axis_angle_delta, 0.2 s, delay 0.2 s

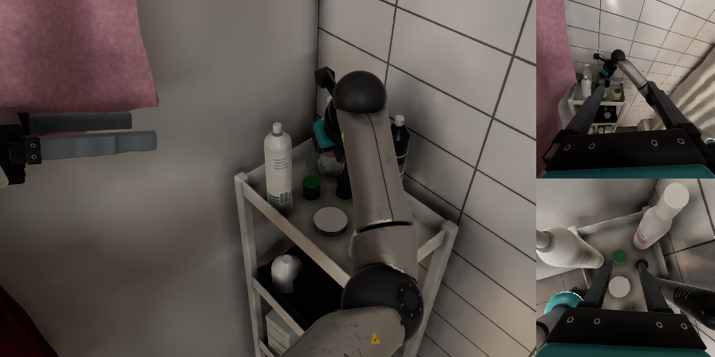R 598 -274 110, 43 17 -88, 40 -92 1, 47. L 306 -82 395, 51 -81 -29, -74 -59 33, 80. Camera -66 -278 697, 72 12 -69, 12 -99 -4

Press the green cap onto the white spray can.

right position: 0.5 -0.1 -0.3; rotation: 0.73 0.28 0.63 1.3
left position: -0.1 0.0 0.0; rotation: 0.02 -0.03 -1.00 0.1
